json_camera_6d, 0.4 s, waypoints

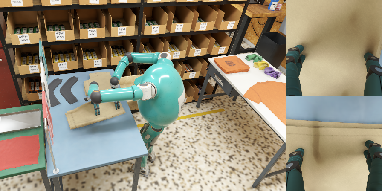R -255 60 2138, -9 76 65, 49 60 -63, 126, tips 0 -75 146, 12 74 147, -12 74 147. L -409 104 2063, -10 76 64, -45 -61 65, 126, tips 0 75 146, 12 -73 147, -12 -72 147. Base. Camera 2279, 10 -75 -65
{"right": {"position": [-0.255, 0.060, 2.138], "rotation": [0.868, -0.258, 0.424, 0.488, 0.602, -0.632], "gripper": 0.126, "thumb": [0.000, -0.075, 0.146], "index": [0.012, 0.074, 0.147], "middle": [-0.012, 0.074, 0.147]}, "left": {"position": [-0.409, 0.104, 2.063], "rotation": [-0.889, 0.218, -0.403, -0.446, -0.611, 0.654], "gripper": 0.126, "thumb": [0.000, 0.075, 0.146], "index": [0.012, -0.073, 0.147], "middle": [-0.012, -0.072, 0.147]}, "base": [0.000, 0.000, 0.000]}

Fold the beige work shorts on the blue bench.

{"right": {"position": [-0.259, 0.058, 2.143], "rotation": [0.869, -0.258, 0.422, 0.486, 0.603, -0.632], "gripper": 0.126, "thumb": [0.000, -0.075, 0.146], "index": [0.012, 0.072, 0.147], "middle": [-0.012, 0.071, 0.148]}, "left": {"position": [-0.412, 0.101, 2.068], "rotation": [-0.890, 0.217, -0.401, -0.445, -0.610, 0.655], "gripper": 0.126, "thumb": [0.000, 0.075, 0.146], "index": [0.012, -0.072, 0.147], "middle": [-0.012, -0.072, 0.148]}, "base": [0.000, 0.000, 0.000]}
